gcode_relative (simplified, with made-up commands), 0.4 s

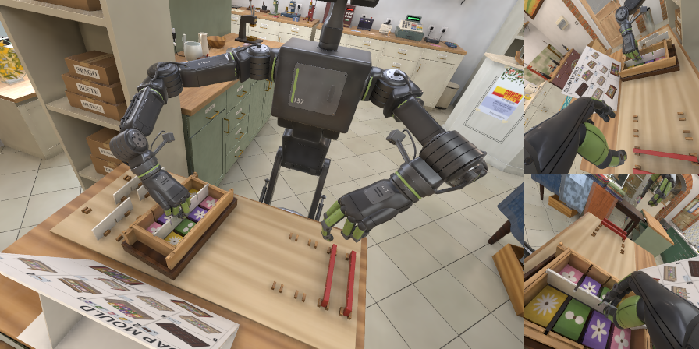R 528 -263 93, -6 1 -100, 20 98 0, 0, tips 16 40 124, 24 53 126, 6 55 125, -10 43 56, -22 42 51. L 557 155 250, 0 0 -100, -47 88 0, 60, tips 15 -9 125, 24 -84 125, 6 -84 126, -10 -40 66, -21 -39 59. Base. Camera 926 52 647, -75 -18 -64, -31 95 10

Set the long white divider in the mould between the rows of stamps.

T1 G91 G1 X0.0 Y-0.3 Z-5.3 A0.0 B0.0 C0.0 S1.8
T1 M100 (thumb) -2.8 -14.2 4.5
T1 M100 (index) 1.6 9.2 2.7
T1 M100 (middle) 0.1 7.1 2.2
T2 G91 G1 X0.0 Y0.0 Z0.0 A0.0 B0.0 C0.0 S60.8
